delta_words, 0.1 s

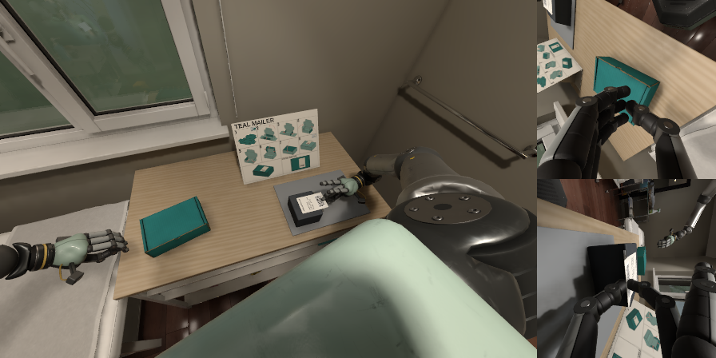R 241 690 427, -89 25 -39, -24 -97 -6, 0, tips 0 -6 144, 23 95 136, 0 7 146, -23 93 137. L -462 593 197, 48 77 42, -57 64 -52, 0, tips 0 7 145, 23 -4 146, 0 -7 147, -23 -2 146. Base. Head -30 52. Camera 778, 0 79 61, 100 0 0

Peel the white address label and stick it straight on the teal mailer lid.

R right 1 tipaway 0t500514493i500494504m500478488r500494504 L right 0t500498499i500500500m500504498r500500500 B500500500
